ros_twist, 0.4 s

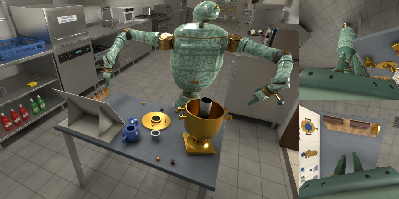R 193 -676 165, 0 -18 -98, -100 0 0, 22. L 433 299 206, -43 -27 -86, 54 -84 -1, 21. Base. Camera 1390 -265 788, -85 -6 -52, -7 100 0

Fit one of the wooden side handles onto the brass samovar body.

right_twist: {linear: {x: -0.136, y: -0.203, z: -0.084}, angular: {x: -0.14, y: 0.02, z: -0.73}}
right_gripper: {position: 0.022}
left_twist: {linear: {x: 0.000, y: 0.000, z: 0.000}, angular: {x: 0.00, y: 0.00, z: 0.00}}
left_gripper: {position: 0.021}
cmd_vel: {linear: {x: 0.000, y: 0.000}, angular: {z: 0.000}}
